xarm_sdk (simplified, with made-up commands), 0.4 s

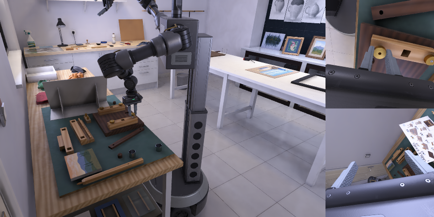R 550 -282 721, 60 62 -50, -1 -63 -78, 110. L 336 133 108, -1 1 -100, 91 42 0, 26. Base. Camera 296 1377 736, -11 -89 -43, -99 12 1
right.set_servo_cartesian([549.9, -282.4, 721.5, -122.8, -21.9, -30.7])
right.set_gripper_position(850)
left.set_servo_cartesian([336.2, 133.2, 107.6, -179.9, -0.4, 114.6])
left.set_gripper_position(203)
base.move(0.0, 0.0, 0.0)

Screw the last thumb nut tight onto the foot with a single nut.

right.set_servo_cartesian([549.8, -282.6, 721.4, -122.8, -21.9, -30.7])
left.set_servo_cartesian([335.5, 133.9, 100.7, -180.0, 0.2, 114.6])
left.set_gripper_position(0)
